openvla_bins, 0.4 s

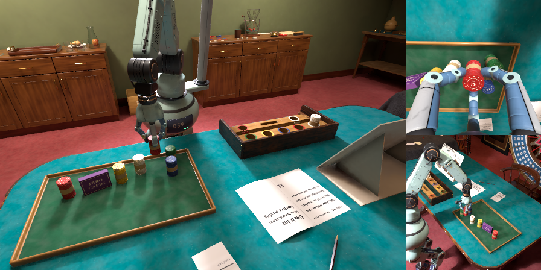R -178 18 833, 1 86 51, 98 9 -18, 33, tips 0 -24 146, 20 12 146, -22 13 146. Base. Camera 558, -2 -86 -51

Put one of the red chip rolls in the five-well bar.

186 97 130 131 127 129 31 128 132 125 123 126 123 134 126 123 128 128 128
